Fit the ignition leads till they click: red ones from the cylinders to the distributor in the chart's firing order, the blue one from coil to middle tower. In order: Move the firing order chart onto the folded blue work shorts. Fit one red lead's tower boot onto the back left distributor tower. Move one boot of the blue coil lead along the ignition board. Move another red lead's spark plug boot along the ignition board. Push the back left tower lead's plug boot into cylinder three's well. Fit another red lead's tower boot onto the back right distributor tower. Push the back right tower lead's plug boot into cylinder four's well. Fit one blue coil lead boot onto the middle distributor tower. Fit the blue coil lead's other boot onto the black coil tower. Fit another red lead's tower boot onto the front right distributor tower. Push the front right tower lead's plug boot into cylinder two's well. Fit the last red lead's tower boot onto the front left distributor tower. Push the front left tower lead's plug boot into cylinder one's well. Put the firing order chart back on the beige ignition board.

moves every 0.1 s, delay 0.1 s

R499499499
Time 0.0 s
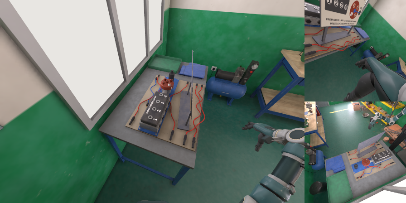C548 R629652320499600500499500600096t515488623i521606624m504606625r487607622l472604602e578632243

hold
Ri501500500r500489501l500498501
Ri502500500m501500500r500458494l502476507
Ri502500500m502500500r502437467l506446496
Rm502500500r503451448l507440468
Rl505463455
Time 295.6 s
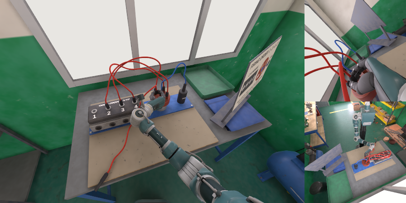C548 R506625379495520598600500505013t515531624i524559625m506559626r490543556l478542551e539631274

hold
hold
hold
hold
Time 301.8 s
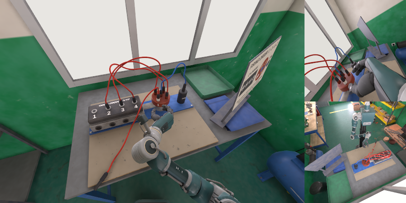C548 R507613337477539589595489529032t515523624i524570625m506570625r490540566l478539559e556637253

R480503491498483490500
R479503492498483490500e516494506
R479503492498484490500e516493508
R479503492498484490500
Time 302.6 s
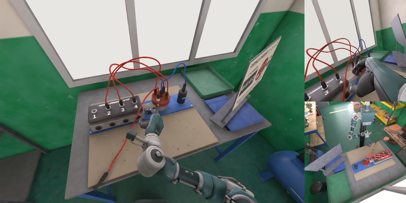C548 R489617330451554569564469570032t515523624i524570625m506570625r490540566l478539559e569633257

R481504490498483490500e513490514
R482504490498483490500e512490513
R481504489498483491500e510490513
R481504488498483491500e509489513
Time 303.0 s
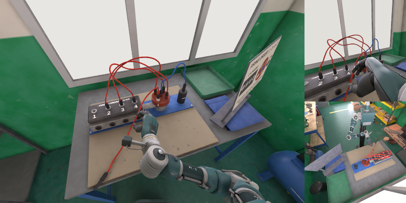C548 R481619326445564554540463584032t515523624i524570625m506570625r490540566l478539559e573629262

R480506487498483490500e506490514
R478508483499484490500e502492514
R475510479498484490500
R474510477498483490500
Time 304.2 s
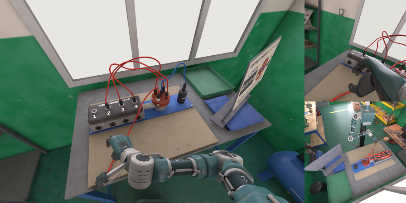C548 R455634296455589509459471587032t515523624i524570625m506570626r490540566l478539559e567623278

R478514472498483491500
R479516474497483491500
R481517476498483490500
R484521480498484490500e482491516
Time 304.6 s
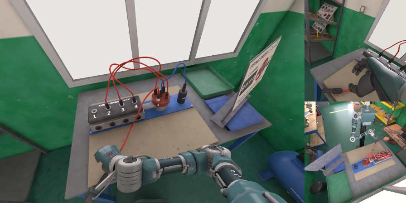C548 R446641283469595495433482572032t515523624i524570625m506570626r490540566l478539559e556621285

R487525485498484490500
R490528490498484491500
R493528494498485492500
R496523498499489493500
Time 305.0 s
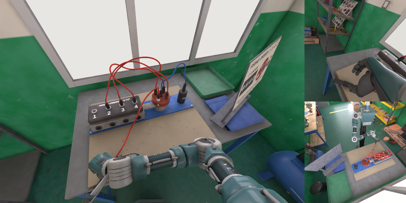C548 R442651278482598488419493558032t515523624i524570625m506570625r490540566l478539559e552618289

R498516499499493495500
R499508500
R500503499500499500500
hold
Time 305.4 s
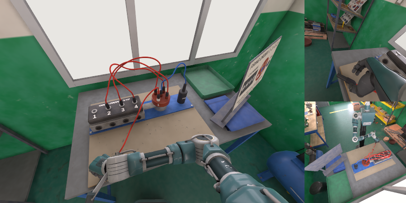C548 R442657278489598485413498550032t515523624i524570625m506570626r490540566l478539559e550616292

hold
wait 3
R499501499
hold
hold
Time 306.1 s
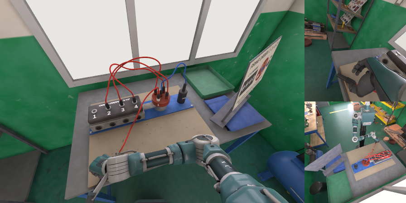C548 R442657278489598485413498550032t515523624i524570625m506570625r490540566l478539559e550616291

hold
R500506500500499500500
R501512501500498500500
R501515501
R500513500
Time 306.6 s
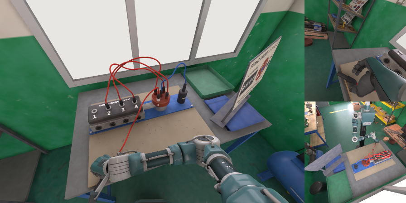C548 R442661279489598485413498548032t515523624i524570625m506570626r490540566l478539559e551617291

R499512500
R499510500
R499506499e499499502
Re499498503
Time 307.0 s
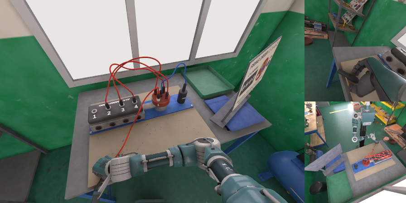C548 R442665279489598485413498548032t515523624i524570625m506570625r490540566l478539559e551618289

R500501499500500499500
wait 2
Rt500502500i500498500m500497500
Rt500504500i500495500m500495500
Rt500504500
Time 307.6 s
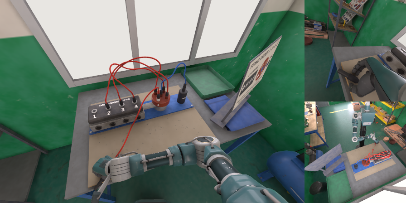C548 R442665279489598485413498548028t516525624i524568625m506570626r490540566l478539559e551617290

Rt499504500i500495500m500494500
Rt499504500i500495500m500494499
Ri500495500m500494499
Rt500503500i500495500m500494500
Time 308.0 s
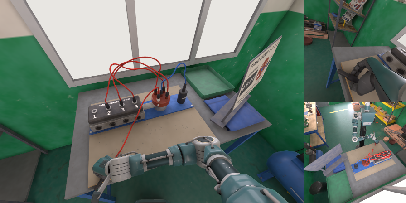C548 R442665279489598485413498548019t515529624i524562625m507565625r490540566l478539559e551617290

Rt500504500i500499500m500495500
Rt500499500m500495500
Ri500501500m500494500
Rt501506499i499496499m499497499
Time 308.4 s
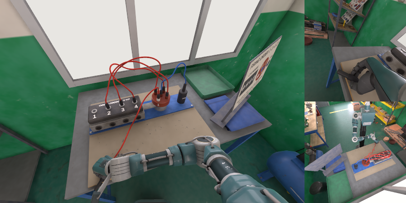C548 R442665279489598485413498548017t515529625i524562626m507562626r490540566l478539559e551617290

Rt502517495i498491497m499492496r500501498l501500498
Rt503526491i498487495m499488493r500500497
R500502499t503527490i498486495m499487494r500500497l501500497
Ri498486495r500500497
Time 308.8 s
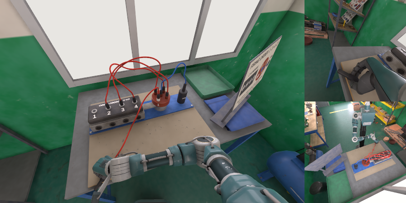C548 R442665279489598485413498548013t515532624i524560625m507560625r490540563l479539557e551617290

Rr500500497l501500498
Rr500500497l500500498
Rr500500497l500500498
hold
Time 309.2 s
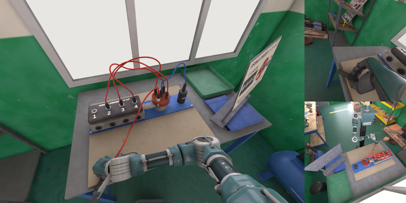C548 R442665279489598485413498548013t515532624i524560625m506560625r490540560l479539555e551617290

Rr500501497l500501498
hold
hold
R500499499t502526490r499501499l500501499
R500498499
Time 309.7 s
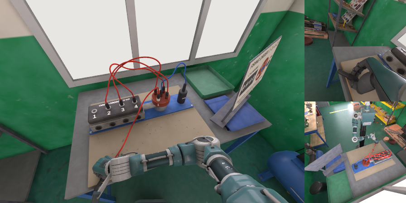C548 R442665279489598485413498548013t515532624i524560625m506560625r490541557l479540552e551617290

R499496499t502522491i498487495m500490495r500501499l500501499
R498488500t502518494i498490497m500492497r500502499
R498480501501500500500
R497478502505499499500
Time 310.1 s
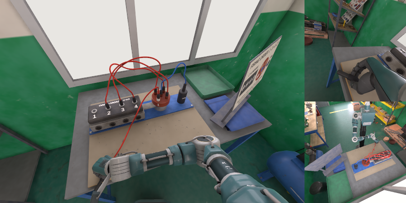C548 R442663279490598485413498549013t514532624i524560625m507561625r490542556l478542551e551617291

R496480504509498497500m499491496
R494481505514497495500
R493482507517497494500
R492482508518497493500
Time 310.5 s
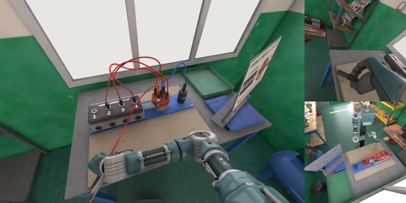C548 R441654281494600497411496546013t514532624i524560626m506561626r490543556l478542551e546613295

R492482508518497493500e474483513
R492482508519497494500
R492482508519496494500e478491505
R493482508518496493500e480503496
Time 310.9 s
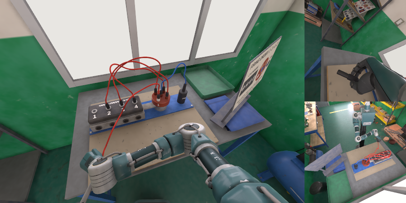C548 R439647286502597523409493540013t514532624i524560626m506561626r490543556l478542551e536608300

R493482508518497493500e482509491
R493483509518497494500e484511489
R493484509519497494500e486511489
R494484509519497494500e487510488
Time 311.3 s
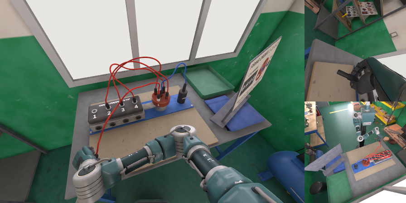C548 R436639291509588547406492533013t514532624i524560626m506561626r490543556l478542551e529610297

R493483508518497494500e488509488
R494483509518496494500e490509489
R494484509519496493500e491509489
R494484509519497493500e492509489
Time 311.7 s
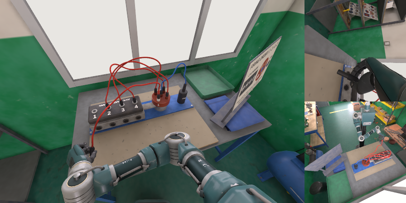C548 R433630297514569571404493525013t514532624i524560626m506561626r490543556l478542551e523615291

R494484509519497494500e494508490
R494484509518496494500e496508490
R494484510518496494500e498508490
R494484510519497494500e499508490
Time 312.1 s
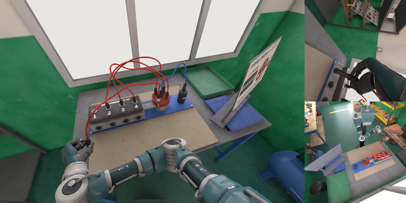C548 R431624302515549586402496520013t514532624i524560626m506561626r490543556l478542551e521617288

R494484510519497494500e500508491
R495485510519496494500e502509491
R495485510518496494500e504509491
R495486511518497493500t502520493i498488495e505508491
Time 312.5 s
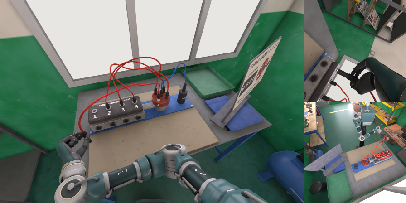C548 R428615307514520597401501514013t514532624i524560626m506561626r490543556l478542551e521622283

R495487512519497493500t502518494i498489496m500492497e505501499
R495489513519496494500e506494510
R494489515517496495500
R492487520507497498500
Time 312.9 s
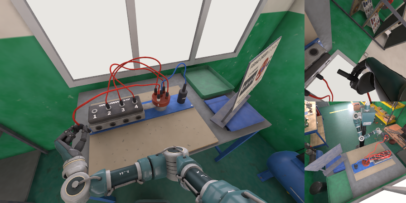C548 R426610312510496599401506510013t514532624i523560625m507561626r490543556l478542551e523622283

R491486524496498501500t502520493
R490486529488499504500t502522492i498487496m499491496
R489489532484500505500t501518493i499489496m499492496e492483515
R489492535482500506500t502521492i498488495m499491496e492472524
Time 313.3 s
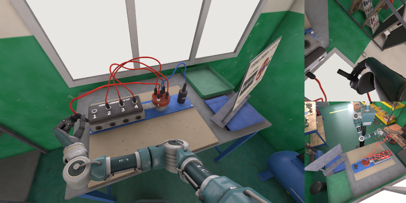C548 R423605323508497600400506508013t515532624i523560626m507561626r490543556l478542551e522618288

R489495537482499506500t502523491i498487494m499490495e495466529
R488500540484499505500t503526490i498486495m499489495e498462529
R488505543487499504500i498486495e498458528
R490512544492500502500e498460524
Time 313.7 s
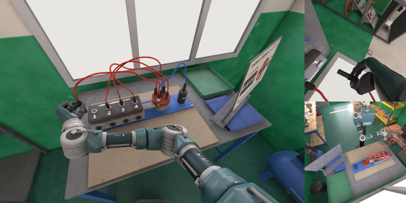C548 R418604339507522597400500507013t514532624i524560625m506561625r490543556l478542551e519604298

R492518540496500501500e497476513
R496522525503500499500
R500523508509499497500e499514492
R502522498509499497500
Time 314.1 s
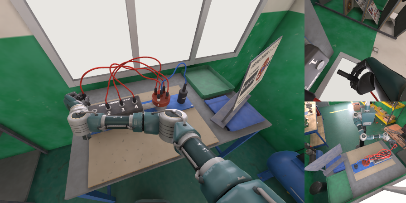C548 R414610355507528596400498508013t514532624i524560625m506561625r490543556l478542551e518594304

R502521498505499499500t502519494i498489496m499493497
R501519499t502520493m499492497
R501517499t502519494i498490496m500493497
R500510499
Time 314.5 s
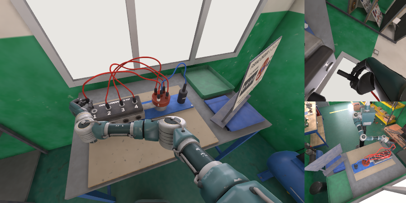C548 R415620355507520598400500507013t514532624i524560625m506561626r490543556l478542551e518601300

hold
hold
hold
hold
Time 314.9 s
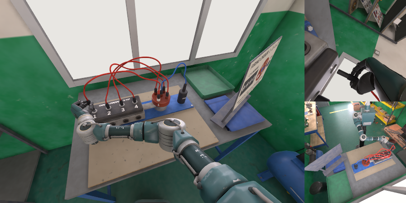C548 R415622355506520598400500507013t514532624i524560625m507561626r490543556l478542551e518601300

hold
R502498499
hold
hold
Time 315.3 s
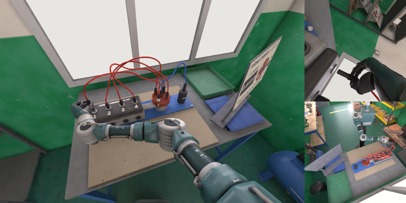C548 R415622355506520598400500506013t514532624i524560625m507561626r490543556l478542551e518601300

hold
hold
R499502499
R499504498
R499505498
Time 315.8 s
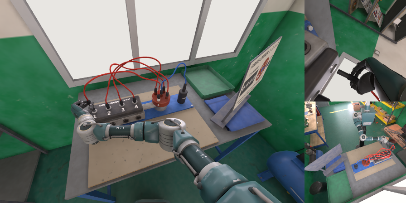C548 R415622355506520598400500507013t514532624i524560625m507561626r490543556l478542551e518601300

R500504498
R500505499
R501506499
R501506498
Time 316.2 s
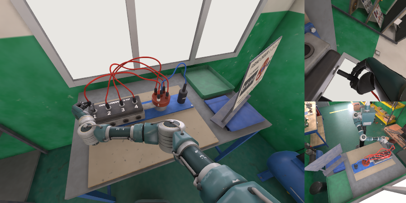C548 R415624355507520598400500507013t514532624i524560625m507561626r490543556l478542551e517602299

R501505498501500502500
R502504498501500503500
R503503498501500503500
R502502499501500502500
